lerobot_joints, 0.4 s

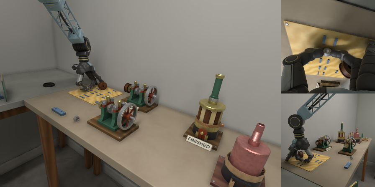R joints -21 59 -5 73 -5 51 23, 839 214 876, -1 -16 -99, 100 -3 0, 18, tips 0 -24 157, 30 118 163, 0 17 159, -30 118 162. Torso joints 566. Base. Camera 68 -464 1253, 87 35 -36, 40 -91 9
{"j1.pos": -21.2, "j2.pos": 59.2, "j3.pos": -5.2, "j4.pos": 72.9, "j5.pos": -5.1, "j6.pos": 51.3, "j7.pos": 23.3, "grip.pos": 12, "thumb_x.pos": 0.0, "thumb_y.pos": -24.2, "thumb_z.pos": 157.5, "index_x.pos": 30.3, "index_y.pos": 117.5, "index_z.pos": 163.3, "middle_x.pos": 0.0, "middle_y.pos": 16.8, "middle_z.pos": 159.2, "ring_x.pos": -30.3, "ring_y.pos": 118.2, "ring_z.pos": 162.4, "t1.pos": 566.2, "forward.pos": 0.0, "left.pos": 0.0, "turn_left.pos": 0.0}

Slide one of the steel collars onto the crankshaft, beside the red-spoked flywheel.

{"j1.pos": -21.2, "j2.pos": 57.4, "j3.pos": -5.2, "j4.pos": 73.3, "j5.pos": -5.1, "j6.pos": 52.7, "j7.pos": 23.1, "grip.pos": 2, "thumb_x.pos": 0.0, "thumb_y.pos": -18.1, "thumb_z.pos": 155.7, "index_x.pos": 30.3, "index_y.pos": 104.4, "index_z.pos": 171.9, "middle_x.pos": 0.0, "middle_y.pos": 10.6, "middle_z.pos": 156.8, "ring_x.pos": -30.3, "ring_y.pos": 105.4, "ring_z.pos": 171.0, "t1.pos": 566.4, "forward.pos": 0.1, "left.pos": 0.0, "turn_left.pos": 0.0}
